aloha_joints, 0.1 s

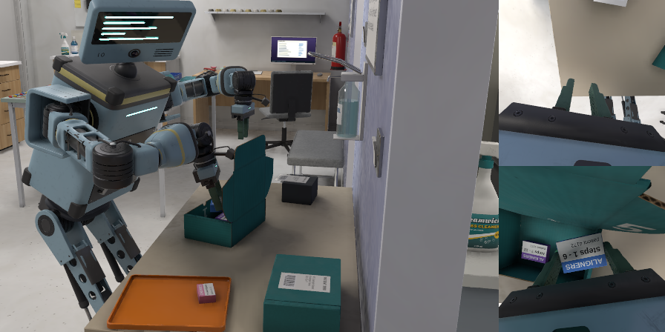R joints 104 33 -84 117 66 -86 61, 476 -86 127, 29 10 -95, 37 -93 1, 74. L joints 129 89 -91 131 99 -100 43, 335 400 214, -1 0 -100, 0 -100 0, 28. Torso joints 425. Base. Camera 1147 -1440 672, -38 88 -28, 92 39 1
[2.247, 1.546, -1.590, 2.283, 1.729, -1.746, 0.753, 0.26, 1.817, 0.579, -1.467, 2.043, 1.153, -1.500, 1.069, 0.67, 0.425, 0.000, 0.000, 0.000]

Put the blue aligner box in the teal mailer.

[2.246, 1.547, -1.592, 2.283, 1.728, -1.744, 0.752, 0.26, 1.813, 0.347, -1.471, 1.889, 1.103, -1.587, 1.330, 0.65, 0.425, 0.000, 0.000, 0.000]
